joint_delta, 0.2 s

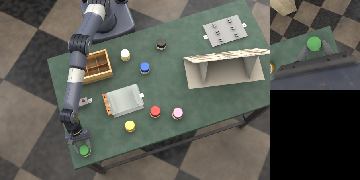R joints 27 69 31 19 50 145, 769 -300 55, 56 -1 -83, -1 -100 0, 51. Torso joints 480. Base. Camera 1105 -55 1652, -32 6 -94, 31 95 -5

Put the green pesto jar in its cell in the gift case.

R500500500500500500486 B500500500
